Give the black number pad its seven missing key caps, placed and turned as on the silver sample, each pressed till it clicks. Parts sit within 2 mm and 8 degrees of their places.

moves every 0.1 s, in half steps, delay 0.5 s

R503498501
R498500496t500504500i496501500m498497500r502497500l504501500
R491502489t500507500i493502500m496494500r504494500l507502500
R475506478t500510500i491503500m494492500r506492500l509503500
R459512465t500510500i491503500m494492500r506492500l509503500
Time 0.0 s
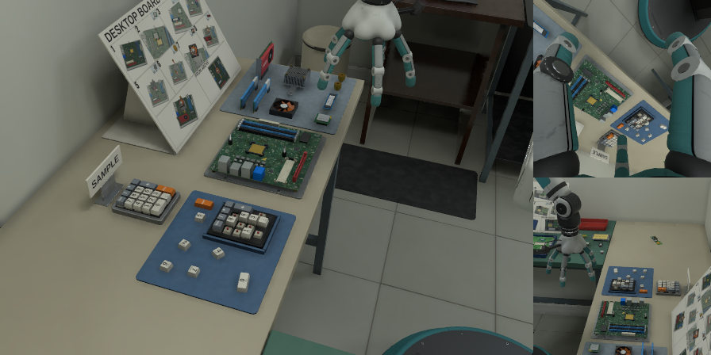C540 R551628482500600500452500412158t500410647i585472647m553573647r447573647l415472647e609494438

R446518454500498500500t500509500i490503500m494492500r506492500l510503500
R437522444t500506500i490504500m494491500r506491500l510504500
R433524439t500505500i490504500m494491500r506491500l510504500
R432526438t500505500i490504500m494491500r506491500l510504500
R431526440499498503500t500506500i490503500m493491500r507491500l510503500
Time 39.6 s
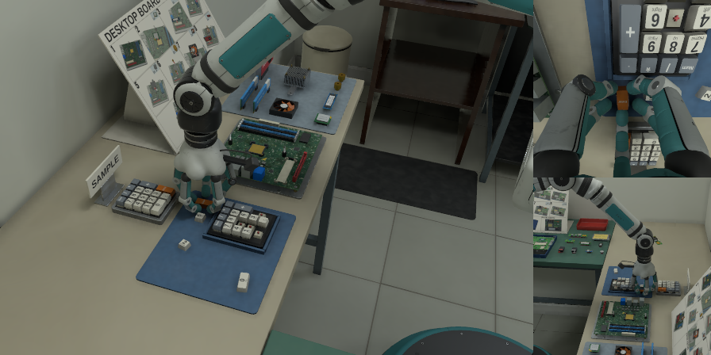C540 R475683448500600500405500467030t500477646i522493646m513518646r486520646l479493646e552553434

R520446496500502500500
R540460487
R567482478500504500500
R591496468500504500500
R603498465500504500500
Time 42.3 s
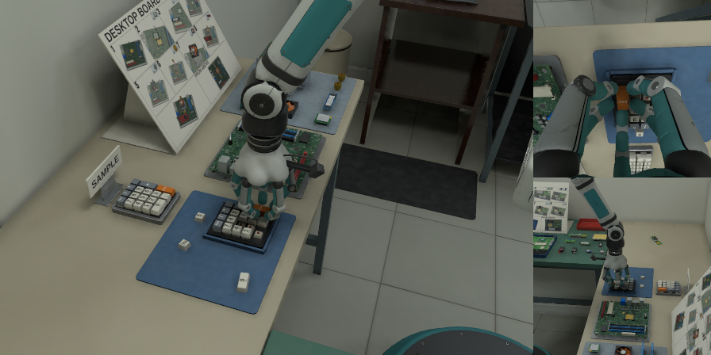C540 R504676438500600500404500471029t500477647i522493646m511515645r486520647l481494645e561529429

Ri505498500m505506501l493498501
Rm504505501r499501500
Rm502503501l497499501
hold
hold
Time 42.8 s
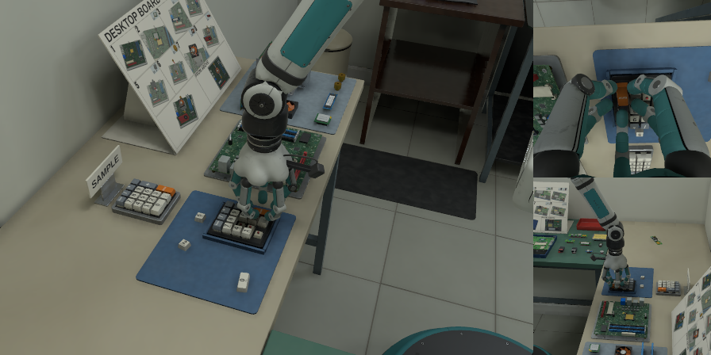C540 R504676438500600500404500471034t500475646i524493646m513518645r484522646l478493645e561529429

hold
R508490499497500493500t500496500i503499500m502503500r498503500l496499500
R516484496493500483500t500495500i504499500m503504500r497504500l495498500
R521482493490500472500
R525484494488500466500l498499500
R521488493489500470500
R519494494492500475500
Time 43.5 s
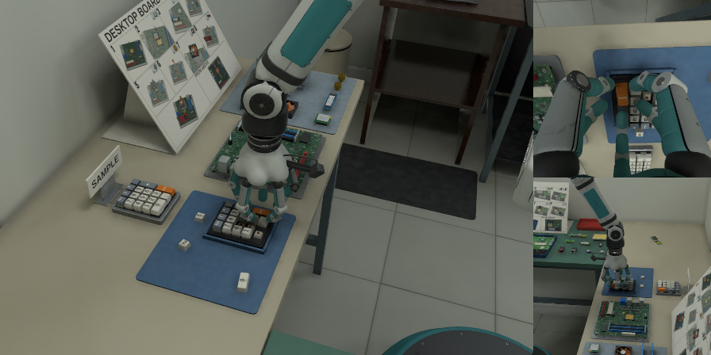C540 R504676438500600500404500471043t500470646i528491646m517524647r482524646l472491647e561529429

R514500496494500485500
R506504499497500493500
R503506501
R501510502
R499512503
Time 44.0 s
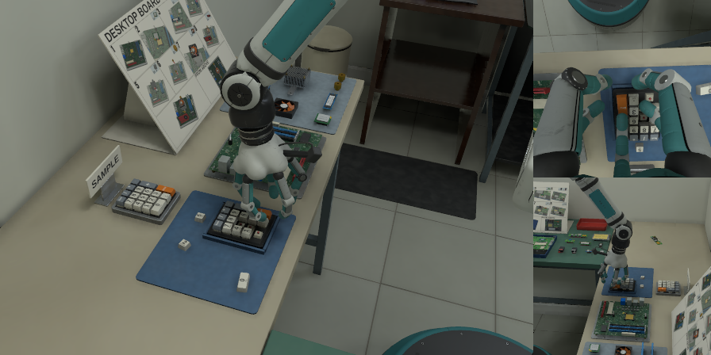C540 R510672436524597492407520471053t500465647i532490646m520528647r480528646l468489647e559533431

R501514502
Rr498503502
hold
R506506499r496506504
Rr495507504
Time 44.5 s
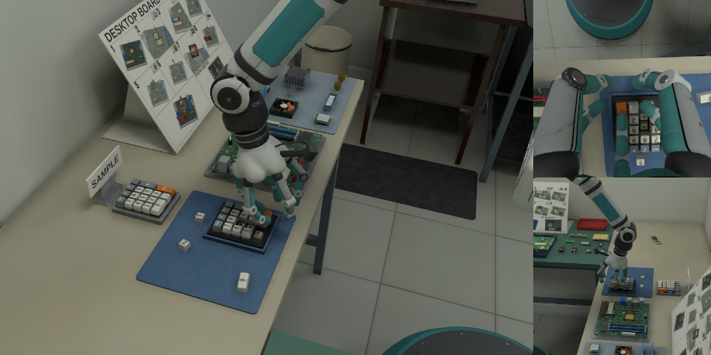C540 R511674435531595490408527470052t500465647i532490646m520528647r480527646l468489647e557537431

Rt500501500m499499500r496506504l501501500
R506502499t500504500i497501500m498497500r499502503l504501500
R503496501500500500500t500503499i497501499m498497499r499501502l504501499
R486488502502500504500t500503499i496501499m497496499r500500501l504501499
R464480502502500510500t500502499i496501499r501499500l504501499
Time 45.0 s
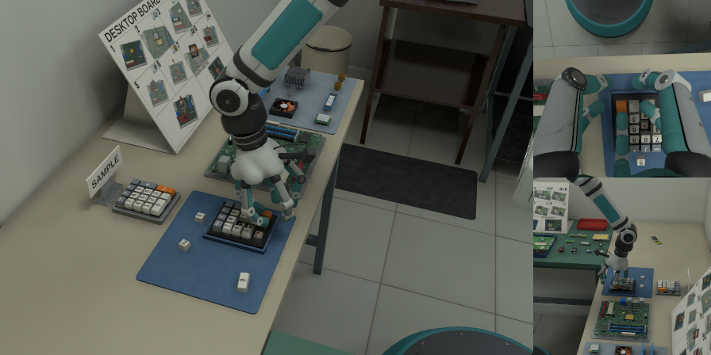C540 R510675436530595490408526470049t500465647i532490646m520528647r483524644l468489647e557538431

R437480505505498517500l503501499
R414488506508498523500t500498501i502499501m501501501r499501501l499500501
R401496507509498527500t500498501i502499501m500501501r499501501l499500501
R399500508509498527500t500501500i499500500m498498500r501498500l502501500
R414504508508498523500t500501500i500500501m500501500r500501500l499500500
R433510507506500519500t500502499i497501499m498497499r502497499l503501499
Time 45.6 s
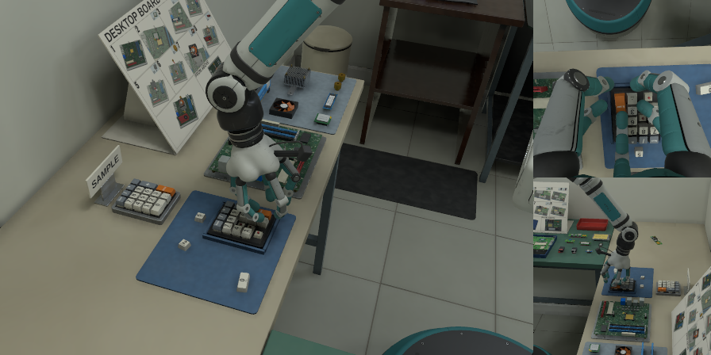C540 R506673436527596491407523470044t500469646i529491645m517524646r483524646l472491646e557537431

R460512504504500514500t500500501i501500501m502501501r499502501l498499501
R483508501
R498504501502500504500t500500501
R501500502m501501500r499501500l499500500
hold
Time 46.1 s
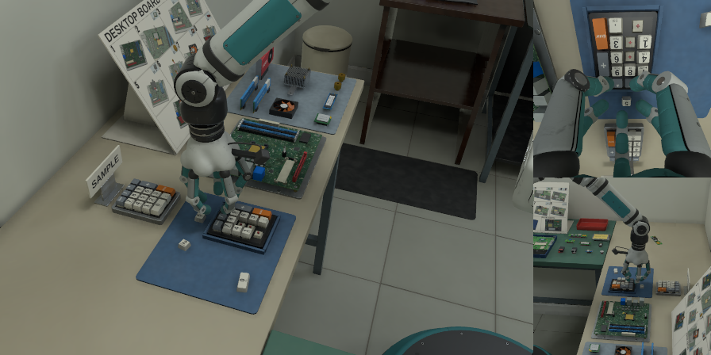C540 R481672438506600498405506469042t500469646i528491646m516523646r483523646l473491646e554544429

hold
R498502501t500502500i498500500m499499500r501499500l501500500
R494508502t500503499i496501499m497496499r502497499l504501499
R493514503t500503498i495502498m497496498r503496498l505502498
R493516503t500500499i500501500m499500500r500499500l501500500
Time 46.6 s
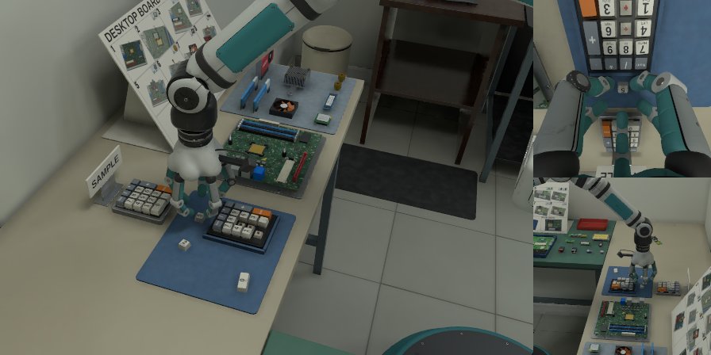C540 R474675438500600500405500470044t500470647i529491647m518524647r482525647l472491647e553547429

R494518502t500499501i501500501l498500501
R496520502i502499501m501502501
R499518503
R501512502
R503508501
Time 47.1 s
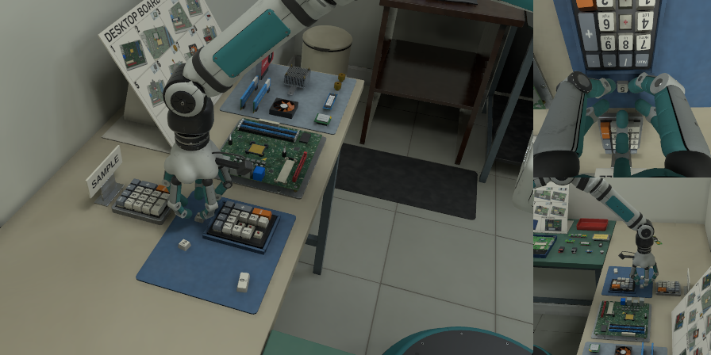C540 R473677439500600500405500469038t500473645i525492646m516521646r484522645l475492646e552550429

R502504499t500502500i498501500m499499500r501499500l502500500
R504500500t500503499i496501499m498497499r502498499l504501499
R506498499t500504498i495501498r503497498l505501498
R506498499t500503499m498497499r502497499
R506498499i498501499l503501499
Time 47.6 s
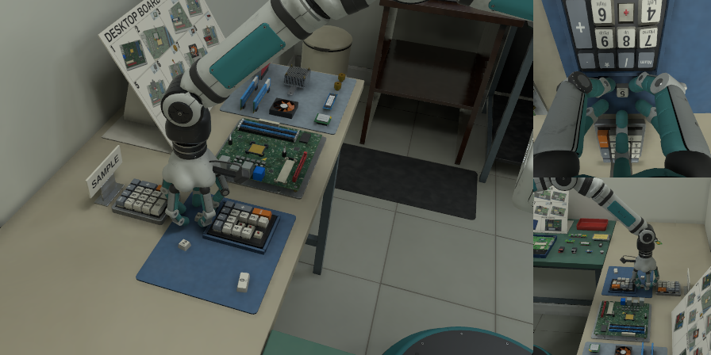C540 R472682439500600500405500470040t500471647i527491647m516523647r483523646l473492647e551555429

R506498499r501499500
R506496499t500500501i500500501m500499501r500501501l500500501
R506496499t500503501i499501502m499498501r501499502l502501502
R506498499i498501501m498498501r501498501l502501501
R506498499t500505500i496501500m497497500r502497500l504501500
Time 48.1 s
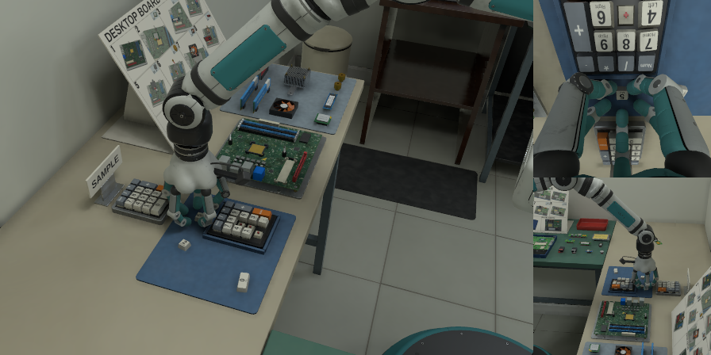C540 R472683439500600500405500469033t500476646i522492645m514520646r486520645l477493645e551555429

R506498499t500505500i495501500m497496500r503496500l505502500
R506498499t500505500i496501500m497496500r503496500l505501500
R506498499t500505500i496501500m497496500r503496500l505501500
R506498499i496502500r503496500l504501500
Rt500503499i496502498m497496498r503496498l505502498
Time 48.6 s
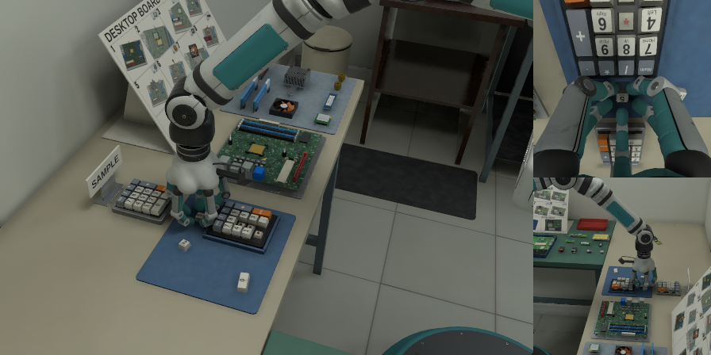C540 R473683439500600500405500470028t500478647i521493646m513518647r486519647l479493647e551554429

Ri496501498m498496498
Rt500503498i496501498m497496498r502497498l504502498
R503494501i498501499
R503482501t500503499l503501499
R503466501
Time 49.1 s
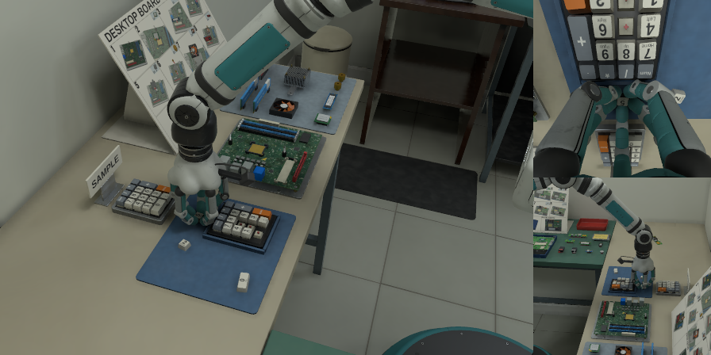C540 R474683438500600500405500470016t500485647i515495647m509514647r490514647l485495647e551553429

R510452498
R523448492500498500500
R549460483500492500500
R576482474500490500500
R585500470499490498500
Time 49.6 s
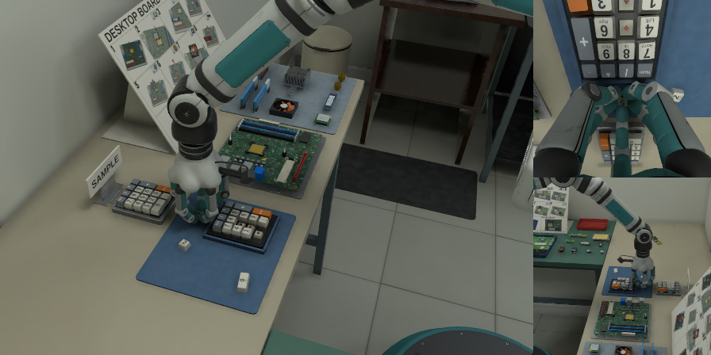C540 R474680438500600500405500470015t500486646i514496645m509513647r490513646l487495646e551552429

R578508473499490498500
R552508484
R525506494500496500500
hold
hold
